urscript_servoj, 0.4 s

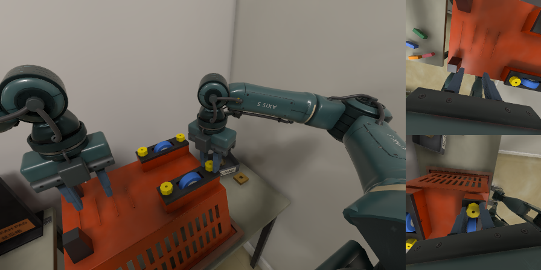R joints 84 54 -76 114 -90 99 -56, 414 -224 317, 0 1 -100, -90 -43 -1, 27. L joints 97 24 -82 105 -81 98 -91, 401 46 367, 0 0 -100, 13 -99 0, 42. Torso joints 416. Base. Camera 107 -41 661, 73 -38 -57, -46 -89 0
servoj([1.4636, 0.9495, -1.3256, 1.9915, -1.5622, 1.7332, -0.9829]) # right
rq_move(193) # right
servoj([1.6910, 0.4181, -1.4394, 1.8299, -1.4197, 1.7141, -1.5840]) # left
rq_move(158) # left
set_torso([0.416])
set_base([0.000, 0.000, 0.0000])

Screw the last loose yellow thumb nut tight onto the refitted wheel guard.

servoj([1.4624, 0.9470, -1.3324, 1.9869, -1.5624, 1.7359, -0.0888]) # right
rq_move(200) # right
servoj([1.6870, 0.4181, -1.4427, 1.8323, -1.4244, 1.7103, -1.5827]) # left
set_torso([0.418])
